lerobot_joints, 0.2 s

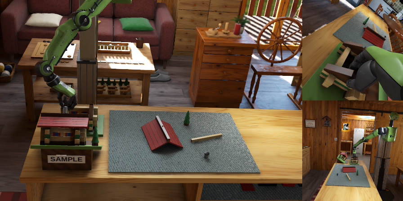R joints -56 40 18 71 40, -183 -557 110, -7 -1 -100, 100 -1 -7, 13, tips 15 32 124, 24 60 125, 6 61 125, -10 43 56. Torso joints 905. Base. Camera 12 -2124 1036, 12 87 -49, 99 -9 8
{"j1.pos": -56.2, "j2.pos": 40.3, "j3.pos": 17.7, "j4.pos": 71.0, "j5.pos": 40.5, "grip.pos": 14, "thumb_x.pos": 14.7, "thumb_y.pos": 32.1, "thumb_z.pos": 124.3, "index_x.pos": 24.1, "index_y.pos": 60.3, "index_z.pos": 125.0, "middle_x.pos": 6.2, "middle_y.pos": 60.8, "middle_z.pos": 124.9, "ring_x.pos": -9.9, "ring_y.pos": 42.8, "ring_z.pos": 55.9, "t1.pos": 905.1, "forward.pos": 0.0, "left.pos": 0.0, "turn_left.pos": 0.0}

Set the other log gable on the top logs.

{"j1.pos": -56.1, "j2.pos": 40.3, "j3.pos": 18.3, "j4.pos": 69.8, "j5.pos": 40.3, "grip.pos": 0, "thumb_x.pos": 15.6, "thumb_y.pos": 44.7, "thumb_z.pos": 120.0, "index_x.pos": 22.9, "index_y.pos": 53.7, "index_z.pos": 122.7, "middle_x.pos": 5.8, "middle_y.pos": 54.6, "middle_z.pos": 122.4, "ring_x.pos": -9.9, "ring_y.pos": 42.8, "ring_z.pos": 55.8, "t1.pos": 905.1, "forward.pos": -0.1, "left.pos": 0.0, "turn_left.pos": 0.0}
